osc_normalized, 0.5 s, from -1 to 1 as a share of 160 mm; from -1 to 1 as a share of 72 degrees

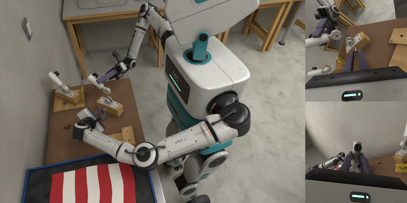R 423 -303 196, 80 57 16, 49 -50 -72, 31. L 443 -201 86, -37 -74 -55, -40 67 -63, 18. Base. Camera 446 542 944, -24 -63 -74, -94 35 0

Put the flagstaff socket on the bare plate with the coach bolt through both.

[-0.028, -0.020, -0.110, 0.049, -0.056, -0.102, 1.00, 0.006, -0.127, 0.004, -0.044, 0.114, 0.057, 1.00, 0.000, 0.000, 0.000]
